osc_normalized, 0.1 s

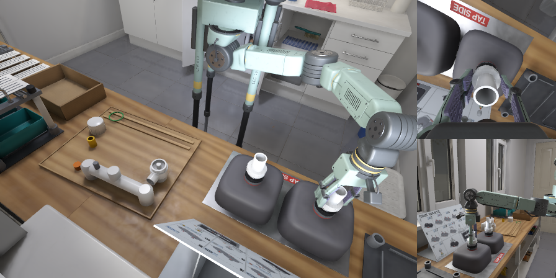R 688 430 146, 0 0 -100, -21 98 0, 54. Base. Camera 1087 167 659, -68 -15 -72, -29 95 7

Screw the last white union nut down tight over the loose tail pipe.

[-0.003, -0.004, -0.001, 0.000, 0.000, -0.319, 0.26, 0.000, 0.000, 0.000]
